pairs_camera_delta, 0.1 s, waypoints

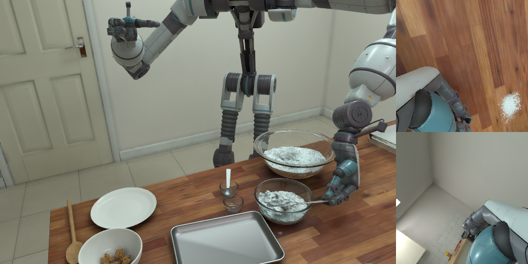R -193 -348 1058, 76 17 -62, -64 27 -72, 119, tips 21 -14 152, 30 130 154, 6 130 155. L 355 176 872, -68 57 -47, -39 -82 -42, 0, tips 23 -49 152, 31 -63 155, 7 -63 152. Camera 642, -6 -90 -43

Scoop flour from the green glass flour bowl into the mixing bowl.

R: position x=+1 y=-1 z=+0 rotation rx=+0.1 ry=+0.1 rz=+0.1 thumb thumb_x=+0 thumb_y=+0 thumb_z=+0 middle middle_x=+0 middle_y=+0 middle_z=+0 | L: position x=+0 y=+0 z=+0 rotation rx=+0.0 ry=+0.0 rz=+0.0 grip=+1 thumb thumb_x=+3 thumb_y=-26 thumb_z=-11 index index_x=-3 index_y=+22 index_z=-11 middle middle_x=+0 middle_y=+5 middle_z=-3
